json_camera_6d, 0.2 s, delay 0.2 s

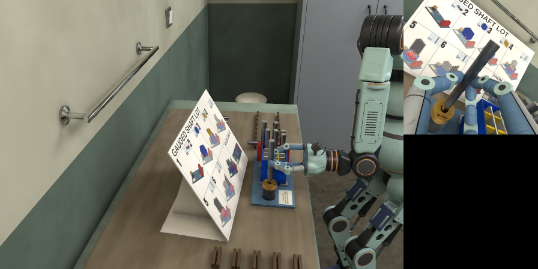R 208 72 1114, -99 -2 17, 15 -52 84, 8, tips 0 -21 146, 3 5 145, -8 4 143. Base. Camera 750, -3 -88 -47
{"arm": {"position": [0.208, 0.072, 1.114], "rotation": [-0.069, -0.851, -0.520, 0.153, -0.524, 0.838], "gripper": 0.008, "thumb": [0.000, -0.021, 0.146], "index": [0.003, 0.005, 0.145], "middle": [-0.008, 0.004, 0.143]}, "base": [0.000, 0.000, 0.000]}

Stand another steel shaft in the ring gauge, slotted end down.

{"arm": {"position": [0.208, 0.076, 1.117], "rotation": [-0.050, -0.849, -0.526, 0.154, -0.527, 0.836], "gripper": 0.014, "thumb": [0.000, 0.003, 0.134], "index": [-0.022, -0.012, 0.122], "middle": [0.015, -0.009, 0.126]}, "base": [0.000, 0.000, 0.000]}
